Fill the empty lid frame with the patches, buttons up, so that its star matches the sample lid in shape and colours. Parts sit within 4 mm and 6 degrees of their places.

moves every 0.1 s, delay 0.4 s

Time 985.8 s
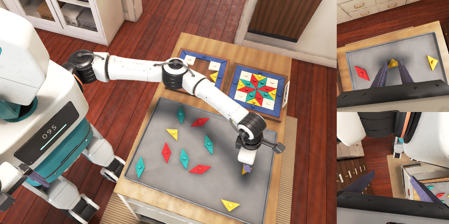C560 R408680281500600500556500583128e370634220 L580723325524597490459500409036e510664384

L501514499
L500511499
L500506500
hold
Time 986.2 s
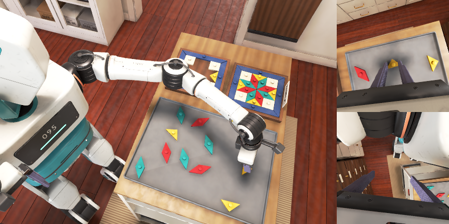C560 R408680281500600500556500583128e370634220 L580724325524597489459500409036e510664384

L500500500
L500500500500500500472
hold
hold
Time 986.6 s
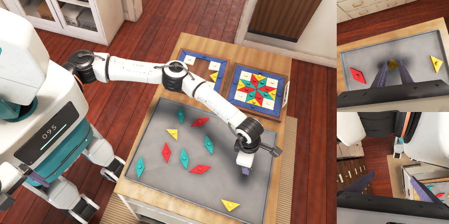C560 R408680281500600500556500583128e370634220 L580729325524597490459500409036e510666384

hold
hold
hold
hold
L500500500500500500495
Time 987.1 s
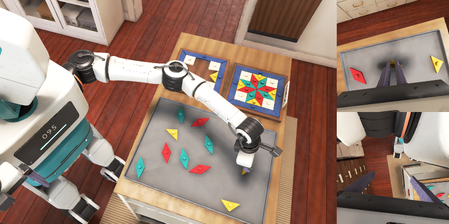C560 R408680281500600500556500583128e370634220 L581729325524597490459500409014e510666384

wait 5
L500491500
L499481502
L495475511
L489474523
L484479535
L479486544
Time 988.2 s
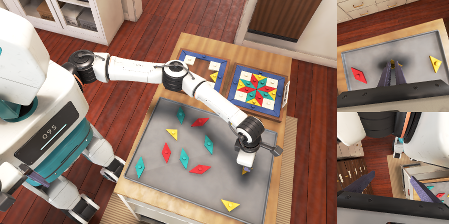C560 R408680281500600500556500583128e370634220 L581726325524597489459500409013e510666384

L477491548
L476493549
L476495549500501502500
L477497549
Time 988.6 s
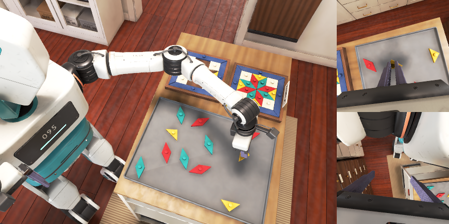C560 R408680281500600500556500583128e370634220 L575716337525596490459500409013e510662397

L476498549
L476498550
L477498550
L477499549
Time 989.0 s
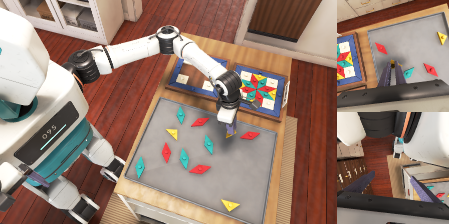C560 R408680281500600500556500583128e370634220 L565713358524596489459500409013e504662422

L477500549
L476500549
L477500549500501501500
L477501549e458502528
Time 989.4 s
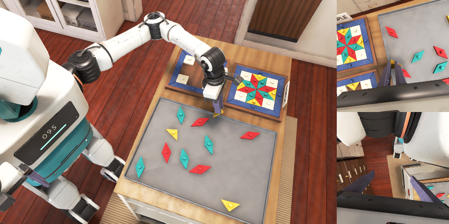C560 R408680281500600500556500583128e370634220 L554712380524596489459500409013e492663441

L477502549e457503524
L477503549e457504520
L477504549e457504517
L477504549e459505511
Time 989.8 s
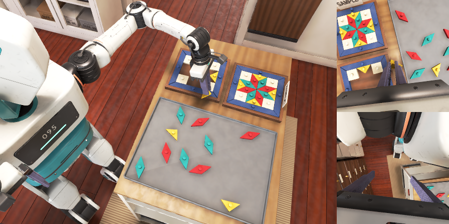C560 R408680281500600500556500583128e370634220 L544712402524596488458499409013e475663457

L477506548e460505509
L479509545e461504507
L484514535501500500500e472504503
L489517524
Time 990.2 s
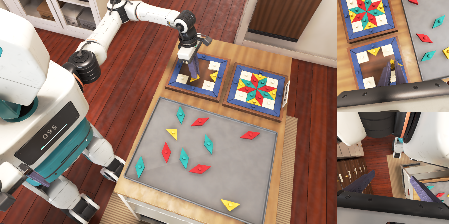C560 R408680281500600500556500583128e370634220 L533713424524596488458499409013e455665466

L495517513
L498514504
L500507500500500500500
hold
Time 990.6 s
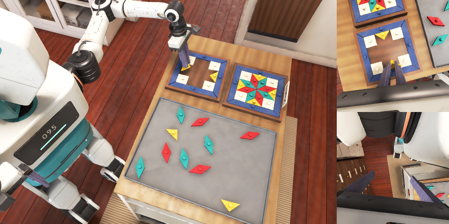C560 R408679281500600500556500583128e370634220 L525718442524597489457500409013e439667469

L500500500
hold
hold
L500501500
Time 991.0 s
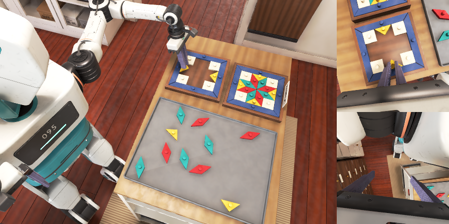C560 R408680281500600500556500583128e370634220 L524723444523597489457500409013e436667469

L500503500
L500505500
L500505500
L499505500
L498505501
L499504501
L500502500
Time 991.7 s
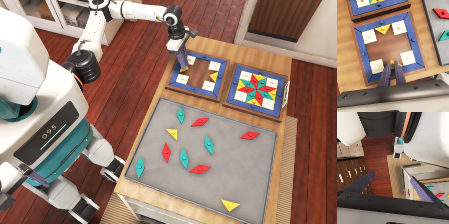C560 R408680281500600500556500583128e370634220 L524724444523597489458500409013e436667469

L500501500
hold
hold
L500500500500500500510
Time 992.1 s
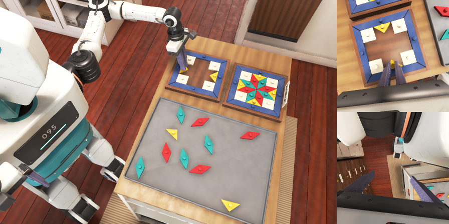C560 R408680281500600500556500583128e370634220 L524726444523597489458500409013e435667469

L500500500500500500508
hold
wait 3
L500496500
L500487500
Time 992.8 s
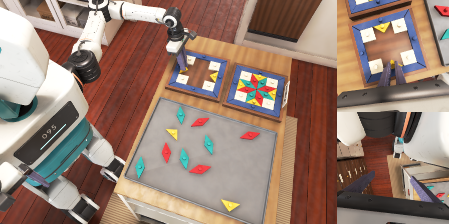C560 R408680281500600500556500583128e370634220 L524726444523597489458500409014e435667469

L502481492500501500514
L505481478500504500500e515501499
L508484464500506500500
L511489454499508499500
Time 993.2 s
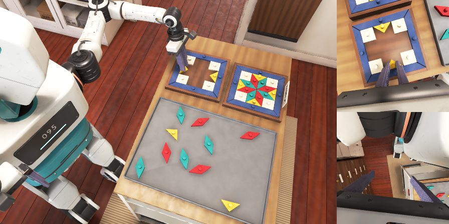C560 R408680281500600500556500583128e370634220 L524726444523597489458500409021e435667469

L512493449499509499500
L513495448499509499500
L512496448499509499500
L512497449499509499500e536500489
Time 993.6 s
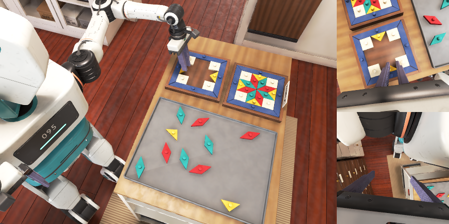C560 R408680281500600500556500583128e370634220 L526718435523596488453500412029e441667469

L512497449499509498500
L513498449499508498500
L512498448498508499500
L512499448498509499500
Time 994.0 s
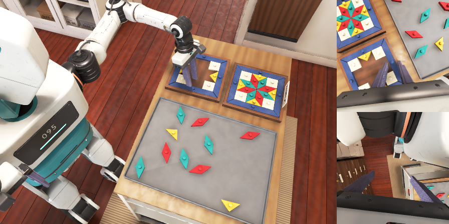C560 R408680281500600500556500583128e370634220 L531715412522596483441500419035e456664466

L512499449499509499500
L512499449499509499500
L513500448498509499500
L513500448498508499500e530496467
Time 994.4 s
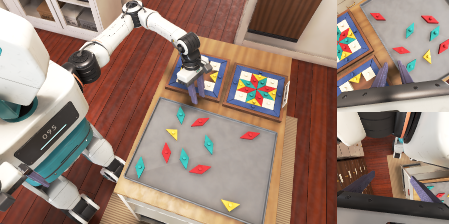C560 R408680281500600500556500583128e370634220 L537714389522595479431500428035e473664458

L512500448499508498500e529496464
L512500449499508498500e526497463
L512501449498508499500
L512501448498509499500
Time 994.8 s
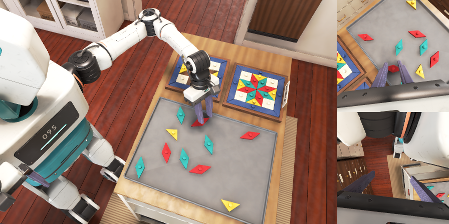C560 R408680281500600500556500583128e370634220 L542714366519595475422499438035e489663445

L512502448499509499500
L513502448498508499500
L512503449498508499500
L512504449498508499500
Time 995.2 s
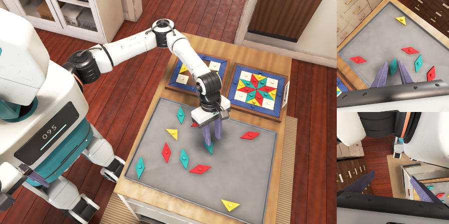C560 R408680281500600500556500583128e370634220 L548714343517594471414500448035e502662428

L513504449498507498500
L513505449499507498500
L511507454499506499500
L509509463499504499500
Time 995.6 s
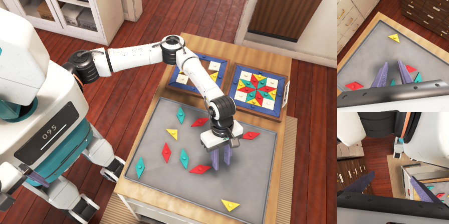C560 R408680281500600500556500583128e370634220 L553715319513594468408499460035e509662407

L507511475499502499500
L505512487
L503509496
hold
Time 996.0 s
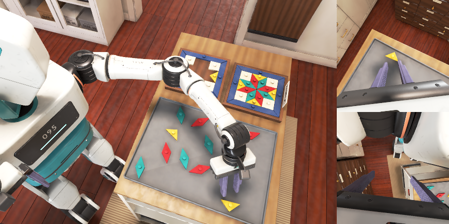C560 R408680281500600500556500583128e370634220 L558718297510593465404499471035e510663383

hold
hold
hold
L500507500
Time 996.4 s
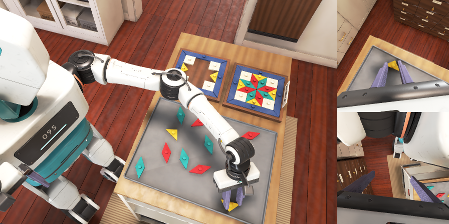C560 R408680281500600500556500583128e370634220 L560722290510593464404499473035e509665374

L500513500
L500514500
L500510500
L500506500
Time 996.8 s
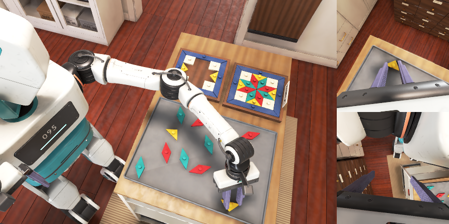C560 R408680281500600500556500583128e370634220 L560722290510593464404500472035e509665375

hold
hold
L500500500500500500472
hold
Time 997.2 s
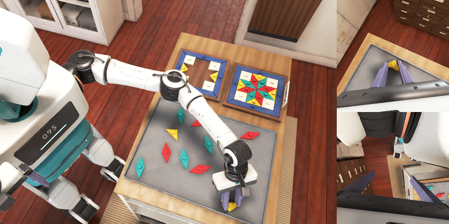C560 R408680281500600500556500583128e370634220 L560728290510593464404500472035e509668375

hold
hold
hold
hold
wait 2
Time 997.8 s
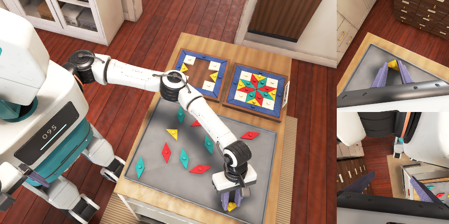C560 R408680281500600500556500583128e370634220 L560728290510593464404500472035e509668375

L500491500500500500504
L500482502
L499476512
L498475525
L497480539500501500500
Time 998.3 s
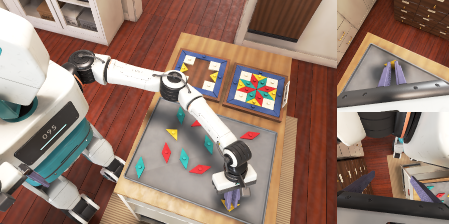C560 R408680281500600500556500583128e370634220 L560728290510593464404500472013e509668375

L496486548
L495491553
L495494553e495496550
L495496553
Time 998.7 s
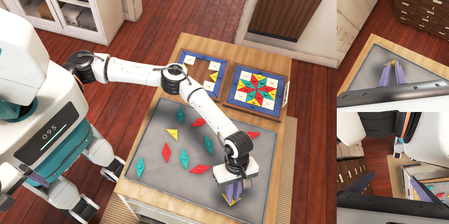C560 R408680281500600500556500583128e370634220 L560719296511593464404500472013e510664381

L495496554500501501500
L495497554
L496497553501501501500
L495498553501501501500
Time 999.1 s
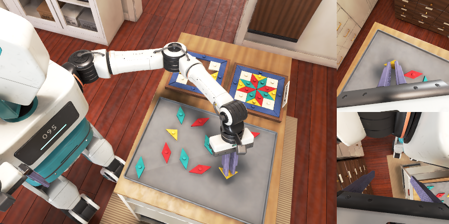C560 R408680281500600500556500583128e370634220 L558714318511592464404501473013e510662404

L495498553
L496498553500501501500
L496499553
L495500553
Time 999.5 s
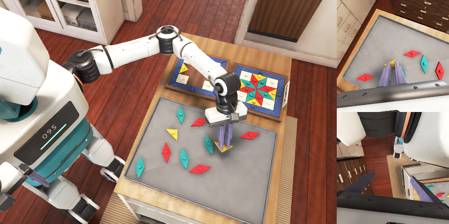C560 R408680281500600500556500583128e370634220 L556712342510592463403501474013e503663425

L496499553501501500500
L496500553
L496501553
L496500553
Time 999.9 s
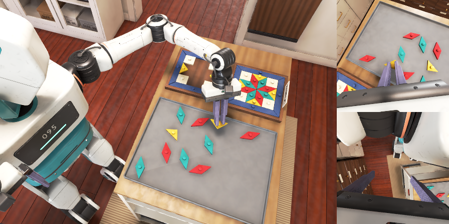C560 R408680281500600500556500583128e370634220 L554711366509593463403500475013e493663440

L495500553500501500500
L495501553
L496502553
L496503553e486501510
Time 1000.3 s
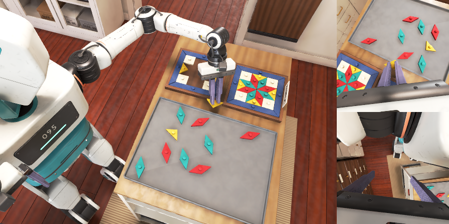C560 R408680281500600500556500583128e370634220 L552711389509593464403500476013e482663451

L496503553e488502508
L496504553501501500500e491502505
L495505553
L495506552
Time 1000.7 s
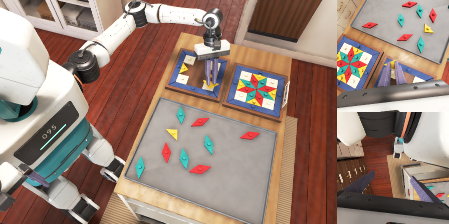C560 R408680281500600500556500583128e370634220 L550712413509592463403500477013e473662458

L496508549
L497513538
L499517526
L500516513
